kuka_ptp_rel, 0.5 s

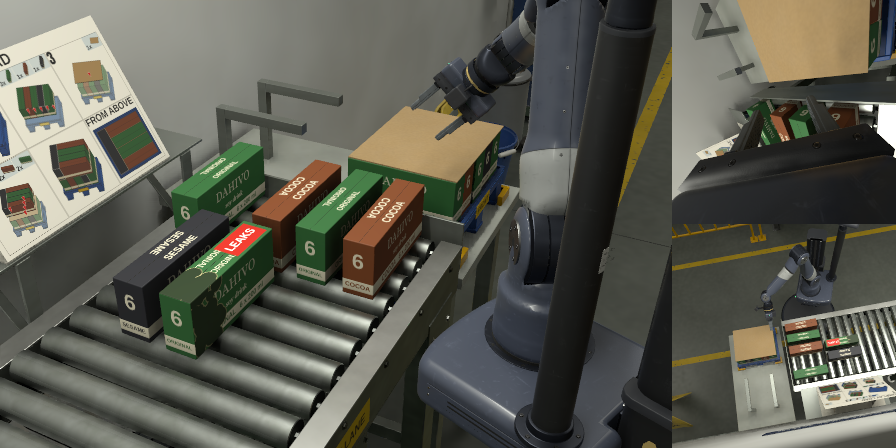R joints 44 23 98 52 49 -3, 486 -223 1070, 65 20 -74, -70 -22 -68, 63. Torso joints 531. Base. Camera -423 886 1699, 62 -59 -52, -69 -73 0

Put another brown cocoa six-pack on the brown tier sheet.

PTP_REL {A1 -23.68, A2 -4.23, A3 -1.85, A4 -38.65, A5 -6.92, A6 45.47}
GRIP(69.4)
